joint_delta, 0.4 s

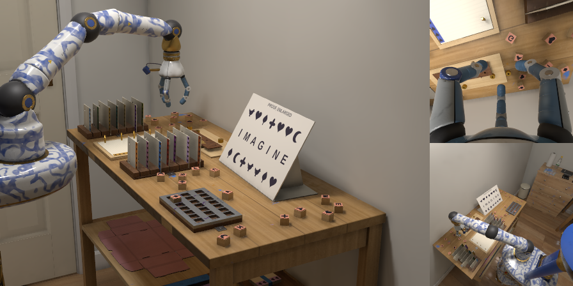R joints -31 53 -31 54 24 79 -40, 634 175 124, -2 -1 -100, 70 71 -2, 56, tips 0 -36 146, 31 18 146, -31 18 146. Torso joints 533. Base. Camera -281 -1834 679, 45 84 -31, 88 -48 0

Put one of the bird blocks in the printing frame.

R489517483514525473489501t500500500i499499500m500500500 B500500500
